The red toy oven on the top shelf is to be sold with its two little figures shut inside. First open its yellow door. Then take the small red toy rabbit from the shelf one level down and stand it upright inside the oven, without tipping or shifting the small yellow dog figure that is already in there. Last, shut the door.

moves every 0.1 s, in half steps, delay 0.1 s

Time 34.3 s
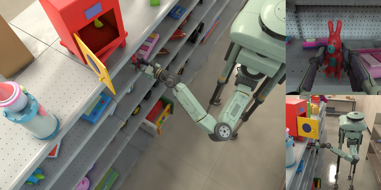C561 R471756441417505555555500584037e581786347

R570472444500500500500
R550462446498496500500
R528442446498494500500
R502420450498490500500e530432492
R482406450500488500500e510426504
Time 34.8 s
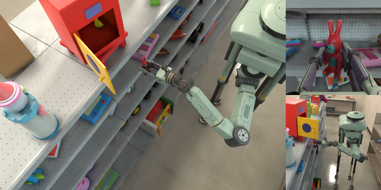C561 R482746428415506552552501585037e595780340

R470400452500486500500e496428512
R466396450500486502500e492430516
R466398452500484502500e488434520
R464396452500484502500
R464396452498484502500
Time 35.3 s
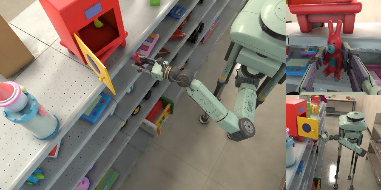C561 R475720416409506542542501591037e595761343

R466396450498484502500
R466398452500486502500
R464396452500486502500
R462404462500486500500e452462544
R460410476500488502500e436476550
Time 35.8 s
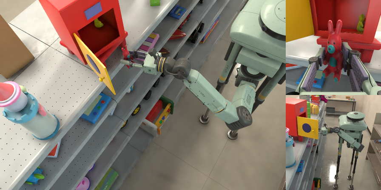C561 R465691403405506529529502596037e586744354

R450424496500490502500e428478560
R446434512e426476570
R448446526e432478572
R454460528e444484566
R466472522e458490552
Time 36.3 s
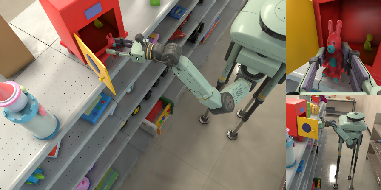C561 R452675405404505526526503597037e569739371

R478484516e472496536
R488494508e486498516
R496498502500498500500e494500506
hold
hold
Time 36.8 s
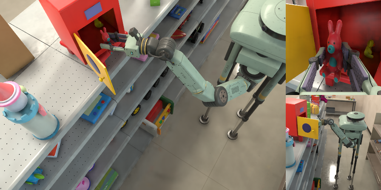C561 R449673407403505525525503597037e565738376

R496502504500502500500
R490502510
R482500518500504500500
R474500524500506500500
R466500532500506500500
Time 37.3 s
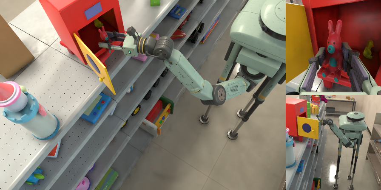C561 R447673410404505527527503596037e563738378

R458500536500504500500
R456500536
R456504534
R462510528500500502500
R468514522
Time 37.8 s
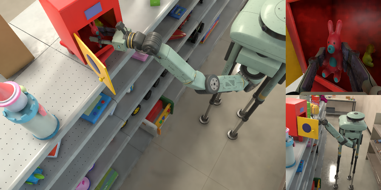C561 R435674419405505530530503595037e556735393

R478520512
R488522506500500500500
R496524504
R498524502
R500518500
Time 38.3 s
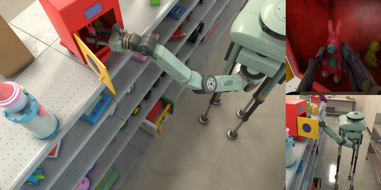C561 R431679421405505530530503595037e554739391

R500512500
R500508498
R500506500
hold
hold
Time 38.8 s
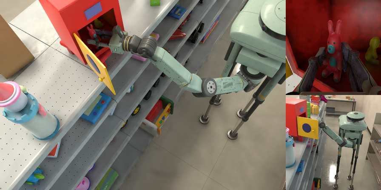C561 R432681421405504530530503595037e554740389

hold
R498504500500500498525
hold
hold
hold
hold
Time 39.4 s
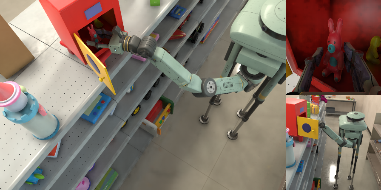C561 R431682421405505530530503595057e554740389

hold
R504500498
R510500496
R520498492
R532498488
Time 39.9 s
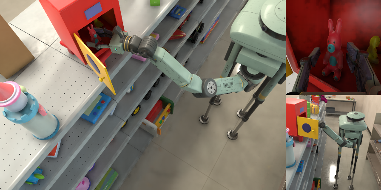C561 R433681421405505530530503595062e555741387

R546496478
R560496468500502498500
R568496458502502500500e534518436
R572496448504502502500e538526430
R572498436504502504500e544532428
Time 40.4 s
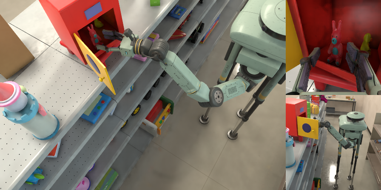C561 R445680415405505530530502595062e562743375

R570500424504504504500e544534432
R563502416504506502500
R555504406502508500500
R549504402502508500500
R545506400500508500500
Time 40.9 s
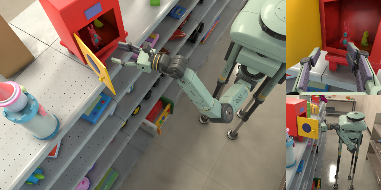C561 R462681395406501533533500594062e573752359

R541506406500508500500
R535506416500508500500
R526502438500506500500
R518502456500504500500
R512500476
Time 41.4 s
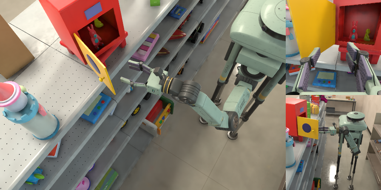C561 R473682372408501539539500592062e580757352

hold
hold
hold
hold
R496500492
R492500480
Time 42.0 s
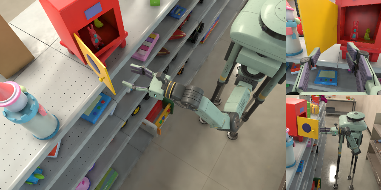C561 R474682370408501540540500592062e580757352

R484502462
R476502450
R468500448
R462500456
R456500478502498502500
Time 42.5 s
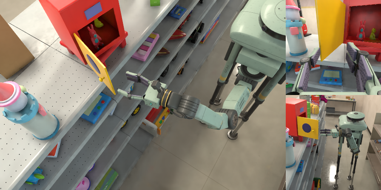C561 R468682360409501540540500591062e576752357

R452500500
R460500522500500500500
R474498538
R498498548500502500500e492518498
R520500552500504500500e502534484
